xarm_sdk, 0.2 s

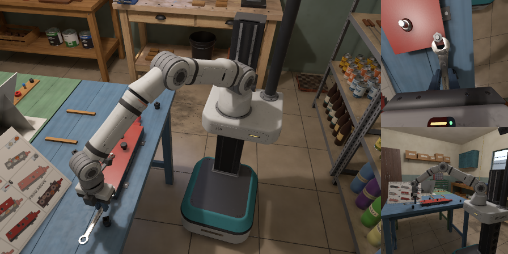R 648 -352 58, 0 0 -100, -1 100 0, 18. Base. Camera 1042 67 898, -70 -19 -68, -27 96 1
arm.set_servo_cartesian([648.0, -352.2, 58.0, -180.0, -0.1, -179.5])
arm.set_gripper_position(139)
base.move(0.0, 0.0, 0.0)

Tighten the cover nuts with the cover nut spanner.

arm.set_servo_cartesian([646.4, -357.3, 58.7, -180.0, -0.1, -181.0])
arm.set_gripper_position(62)
base.move(0.2, 0.0, 0.0)
